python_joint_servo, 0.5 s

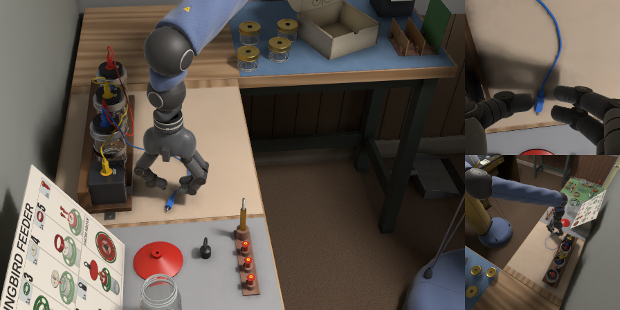R joints 84 28 -110 57 -67 7 -26, 957 -325 35, 1 0 -100, -85 53 -1, 24, tips 0 -24 159, 15 23 160, -15 23 160. Torso joints 841. Camera 1262 559 953, -34 -67 -66, -89 45 1
arm.servo_j([1.464, 0.488, -1.927, 1.000, -1.169, 0.122, -0.454])
arm.gripper.move(0.024)
arm.move_thumb(0.000, -0.024, 0.159)
arm.move_index(0.015, 0.023, 0.160)
arm.move_middle(-0.015, 0.023, 0.160)
torso.move(0.841)

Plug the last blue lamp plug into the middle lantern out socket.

arm.servo_j([1.432, 0.464, -1.932, 0.941, -1.147, 0.141, -0.489])
arm.gripper.move(0.012)
arm.move_thumb(0.000, -0.016, 0.156)
arm.move_index(0.015, 0.017, 0.158)
arm.move_middle(-0.015, 0.018, 0.158)
